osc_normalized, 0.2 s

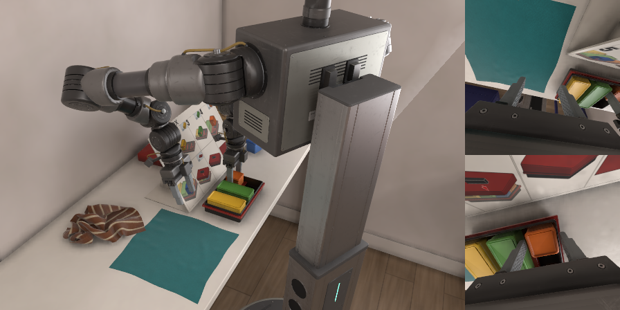R 381 -23 56, 0 0 -100, 49 -87 0, 66. L 295 238 134, -27 -14 -95, 49 -87 -1, 66. Base. Camera -645 752 977, 67 -50 -54, -58 -81 2

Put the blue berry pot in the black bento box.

[0.024, -0.036, 0.101, -0.002, -0.001, -0.007, -0.21, 0.000, 0.000, 0.000, 0.000, 0.000, 0.000, -0.21, 0.000, 0.000, 0.000]
